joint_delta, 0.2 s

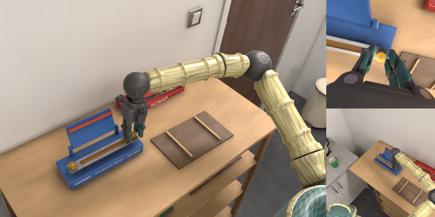R joints 118 30 77 94 -67 -90 -99, 756 -53 104, 1 1 -100, -35 -94 -1, 36. Torso joints 462. Base. Camera 249 663 1054, 35 -64 -68, -83 -55 9

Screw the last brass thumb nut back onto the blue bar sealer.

R476503532499483478259500 B500500500
